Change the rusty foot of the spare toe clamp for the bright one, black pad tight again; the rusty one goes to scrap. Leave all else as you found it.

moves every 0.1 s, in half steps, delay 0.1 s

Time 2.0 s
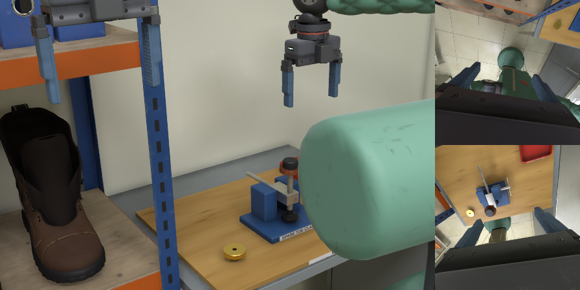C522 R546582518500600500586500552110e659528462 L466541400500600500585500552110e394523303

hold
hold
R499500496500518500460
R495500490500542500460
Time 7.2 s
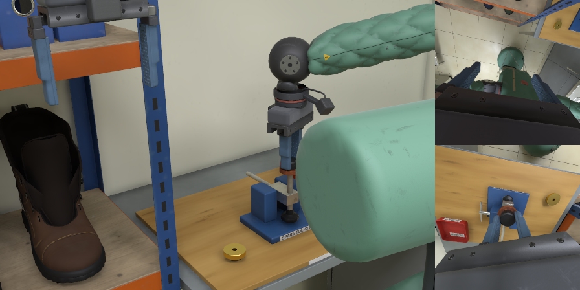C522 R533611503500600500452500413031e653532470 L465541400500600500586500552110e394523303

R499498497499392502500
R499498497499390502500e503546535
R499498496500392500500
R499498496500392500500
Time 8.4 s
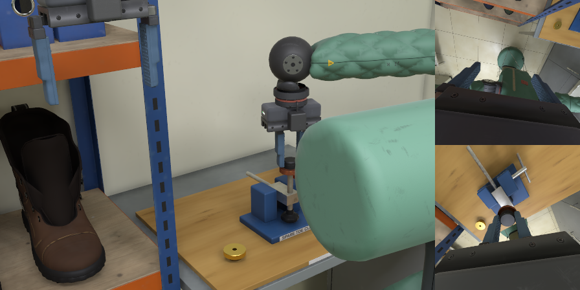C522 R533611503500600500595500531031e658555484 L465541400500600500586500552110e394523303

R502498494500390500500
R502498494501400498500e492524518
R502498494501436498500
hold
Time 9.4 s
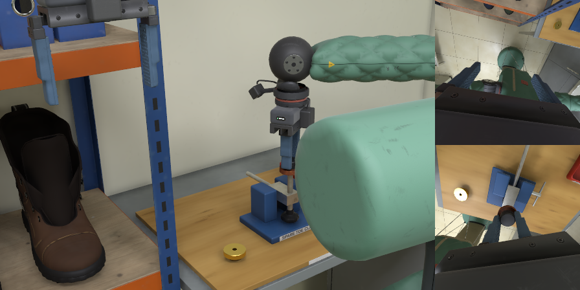C522 R533611503499600500545500589031e659562487 L465541400500600500586500552110e394523303

R501498498500500500500
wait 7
R501498496500502500510
R501498496498512499508
R501498496498548499500
R501498496500586500500e491482495
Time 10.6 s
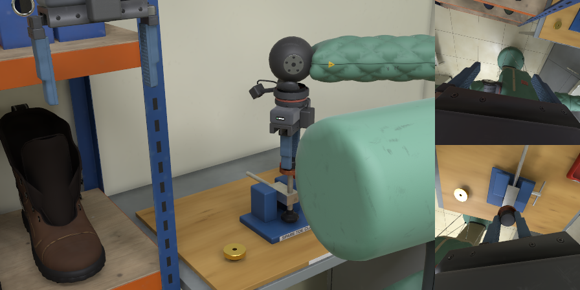C522 R533611503500600500548500588032e658561487 L465541400500600500586500552110e394523303

R499496496500604500500
R499496496500606500500e489476494
R499496496500606500500
R501498498500606500500e488474492
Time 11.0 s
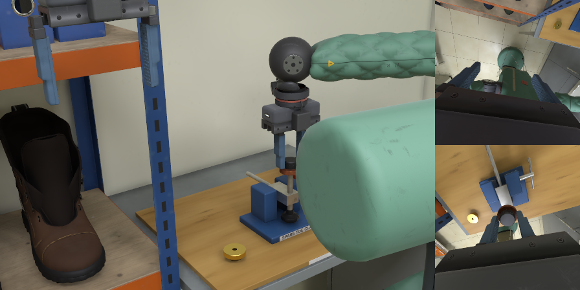C522 R533611502500600500593500537039e658557485 L465541400500600500586500552110e394523303

R501496498500606500500
R499496497500608500500e489472490
R499496496500606500500
R501496496500604500500e487472489
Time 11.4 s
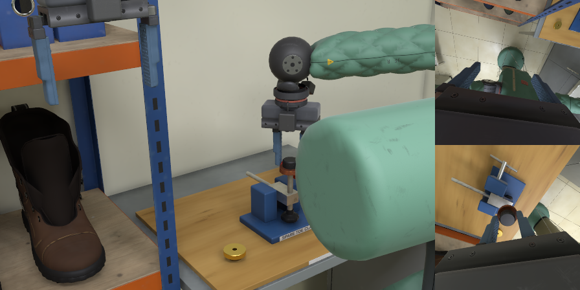C522 R533611503500600500591500459039e658550481 L465541400500600500586500552110e394523303

R501496498500608500500
R501498498500608500500
R499496497500606500500e482464485
R499496497500604500500
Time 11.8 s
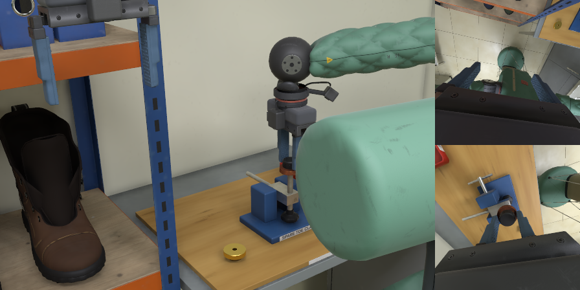C522 R533611502500600500536500407039e656543477 L465541400500600500586500552110e394523303

R499498497500606500500e479462482
R501496496500606500500
R501496498501608498500e476456477
R501496498501606498500
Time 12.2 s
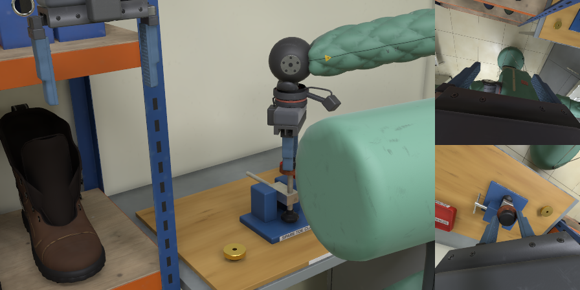C522 R533611502500600499460499408039e654535472 L465541400500600500586500552110e394523303

R501498498500606500500
R499496497502608501500e469448468
R499496496500608500500
R501496496500606500500
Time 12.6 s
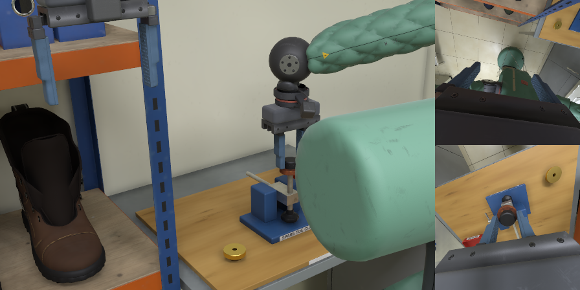C522 R533611503500600500407500463039e650524465 L465541400500600500586500552110e394523303

R501496498500604500500e452442462
R501496498501604498500e452450466
R501498498501602498500e467474484
R501498498500598500500e484496503
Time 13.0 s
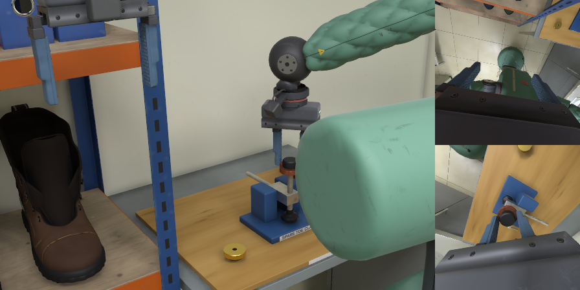C522 R533611502500600500408500540039e643512455 L465541400500600500586500552110e394523303

R503498499500598500500e489500507
R503498499500596500500e486498504
R501498498500572500500e486498504
R501496498500538500461e494506511
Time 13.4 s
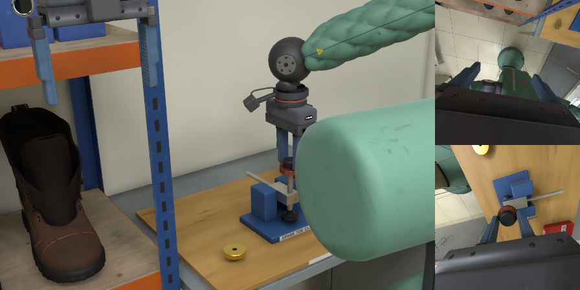C522 R533611502500600500457500590039e641511454 L465541400500600500586500552110e394523303

R501496498500510500500e501514522
R501498498500498500500e507522528
R501498496500474500500e521544543
R501498496500442500500e528558554
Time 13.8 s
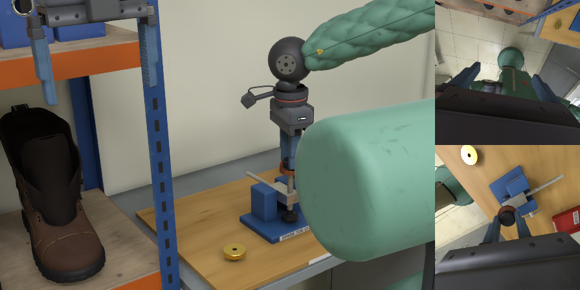C522 R533611503500600500472500596031e643513456 L465541400500600500586500552110e394523303

R501498496500418500500
R501498496500402500500e521556550
R501498498499394502500
R501498498499392502500e517560548
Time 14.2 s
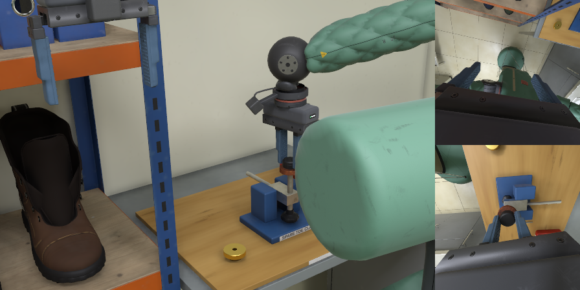C522 R533611502501600500427500568031e650524465 L465541400500600500586500552110e394523303

R501498498500388500500
R501498498500388500500e509552541
R499498497500390500500
R499498497500390500500e505548535
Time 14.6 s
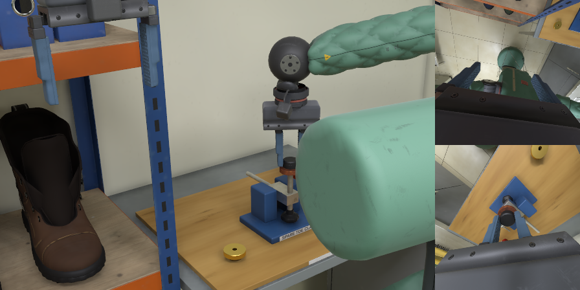C522 R533611502500600500400500495031e654535472 L465541400500600500586500552110e394523303

R499498497500392500500
R499498497500394500500e497524520
R499498497500396500500
R499498497500398500500
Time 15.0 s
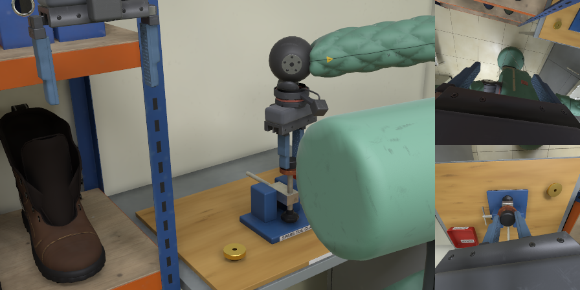C522 R533611502500600500435500424031e657543477 L465541400500600500586500552110e394523303

R499498497500392500500e498536525
R497498497500390500500
R497498497500390500500e495536526
R498498495499390502500
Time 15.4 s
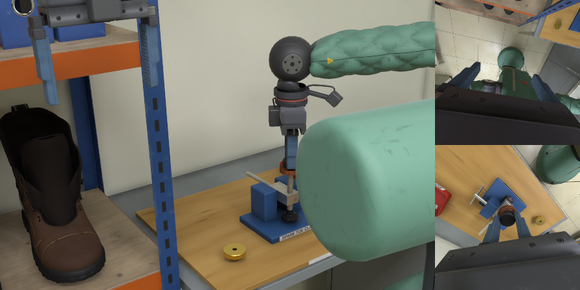C522 R533611503500600500507500400031e657549481 L465541400500600500586500552110e394523303

R498498495499388502500e497532522
R498498495500390500500
R498498495500390500500e493530521
R498498495500390500500
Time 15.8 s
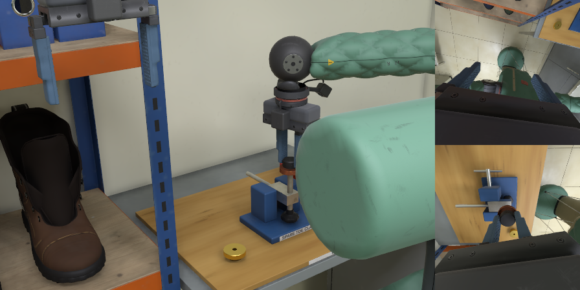C522 R533611503500600500577500436031e658555484 L465541400500600500586500552110e394523303

R498496493500392500500e492528518
R500496494500390500500
R500496494500390500500e490526518
R500496494500392500500
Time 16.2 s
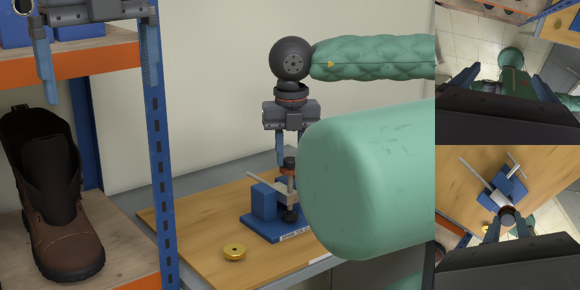C522 R533611503500600500599500513031e658561487 L465541400500600500586500552110e394523303

R500496494498388499500e490524518
R500496494498390499500
R500496494500394500500e488522515
R502496494500428500500
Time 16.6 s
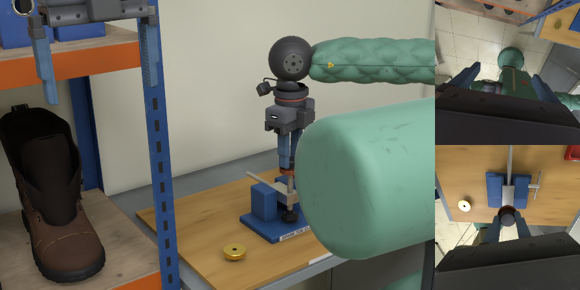C522 R533611503500600500559500581031e658566489 L465541400500600500586500552110e394523303

R502498494500470500500
hold
hold
R501498498500500500500
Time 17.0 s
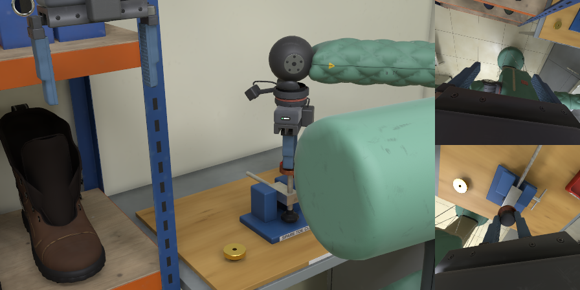C522 R533611503499600500529500596031e658568490 L465541400500600500586500552110e394523303

hold
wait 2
R501498498500500500500
hold
hold
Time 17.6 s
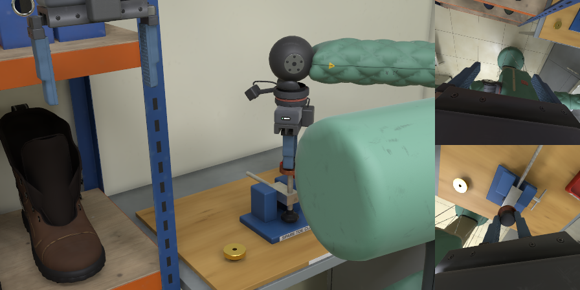C522 R533611503499600500529500596031e658568490 L465541400500600500586500552110e394523303

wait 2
R501498496500504500510
R501498496499512497508e493478495
R502498494499540497500
R499494496500566500500
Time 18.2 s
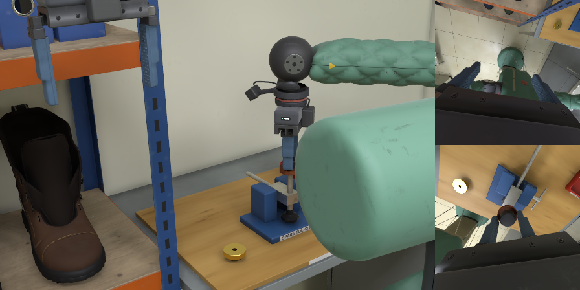C522 R533611503500600500532500595041e658567489 L465541400500600500586500552110e394523303

R499496496500582500500
R499496497500596500500
R499496497500604500500
R499496497500610500500e494476492
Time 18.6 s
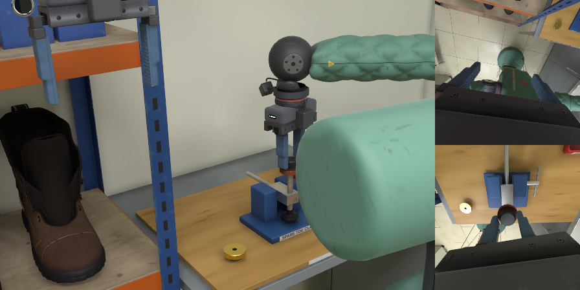C522 R533611502500600500578500562039e658560487 L465541400500600500586500552110e394523303

R501498496500610500500
R501498498500610500500e490476492
R501496498500608500500
R501496498500608500500e489474490
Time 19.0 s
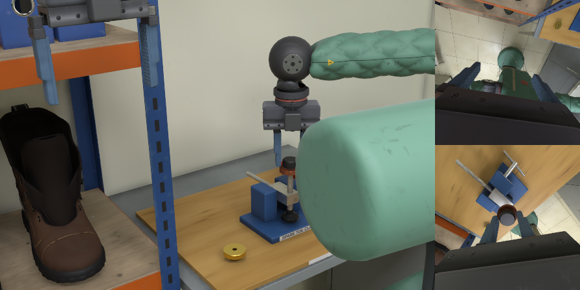C522 R533611502500600500599500486039e658555484 L465541400500600500586500552110e394523303

R499496497500610500500
R499496496500610500500e487470489
R499496496500608500500
R501498498500608500500e486466487
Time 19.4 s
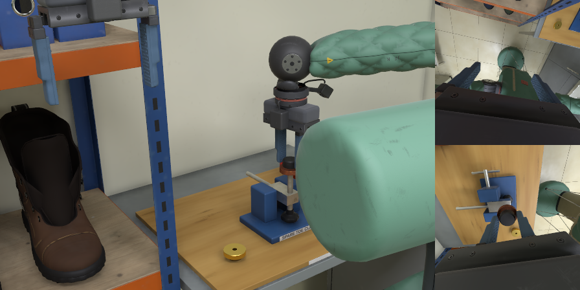C522 R533611502500600499558500418039e657548480 L465541400500600500586500552110e394523303

R501498498501606498500e486478493
R499496497501602498500e487484495
R501496498500602500500
R501496498502604501500e483464483
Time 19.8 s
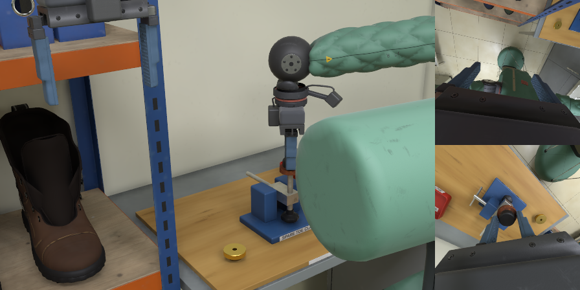C522 R533611502500600499484500401039e656543477 L465541400500600500586500552110e394523303

R499496496502608501500
R499498496500608500500e476456479
R501496498500608500500
R501496498500610500500e471452475
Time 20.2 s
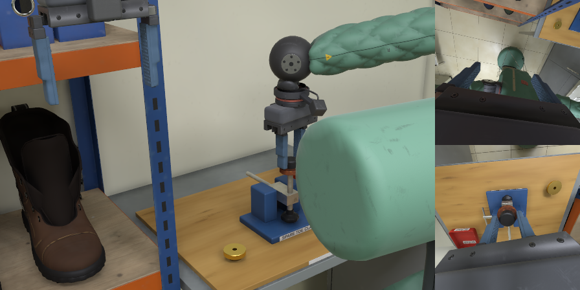C522 R533611502500600500419500442039e654534471 L465541400500600500586500552110e394523303

R499496497500610500500
R501498498500610500500
R501496498500610500500e459446465
R501496496500612500500
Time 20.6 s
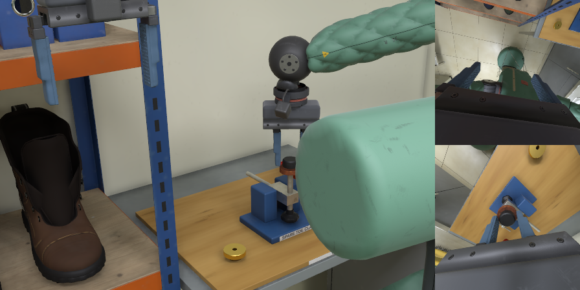C522 R533611503500600500402500518039e649523464 L465541400500600500586500552110e394523303

R501498498500610500500
R499496497501608498500e441440456
R499496497501600498500e447454465
R501496498500562500500e472482490
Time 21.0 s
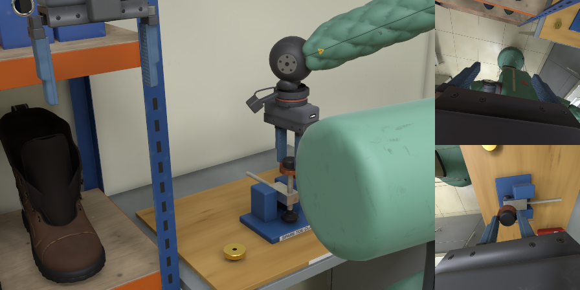C522 R533611502500600500445500584039e641510453 L465541400500600500586500552110e394523303

R503498499500526500461e495506513
R504500499500502500500e508520526
R504500499500488500500e517534538
R501496498500462500500e529550550
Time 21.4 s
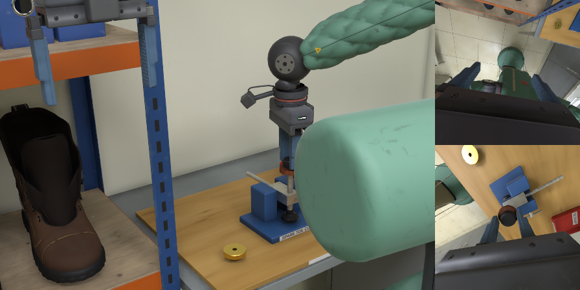C522 R533611502500600500471500596033e640509452 L465541400500600500586500552110e394523303

R501496496500436500500
R501496496499418502500
R501496496499404502500e524558553
R501496498500392500500
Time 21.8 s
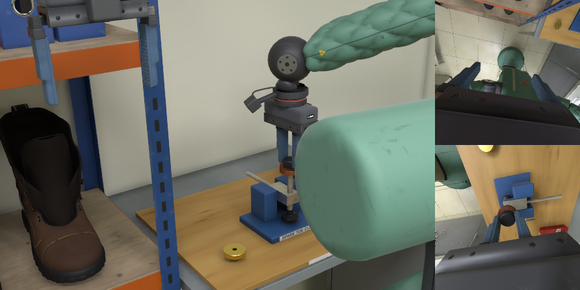C522 R533611502500600500435500576031e647518460 L465541400500600500586500552110e394523303

R501496498500390500500e518562551
R501496498500390500500
R501496498500390500500
R499496497500392500500e507550541
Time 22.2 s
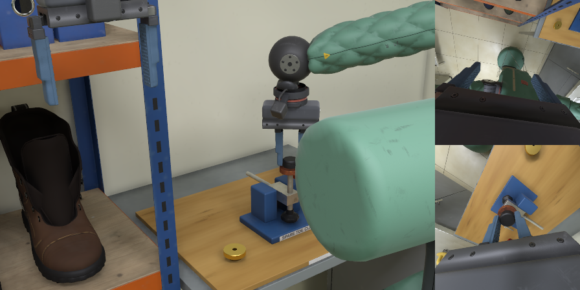C522 R533611502500600500400500506031e653531469 L465541400500600500586500552110e394523303

R499496497500390500500
R499496497500390500500
R499496497500396500500
R499496497500398500500
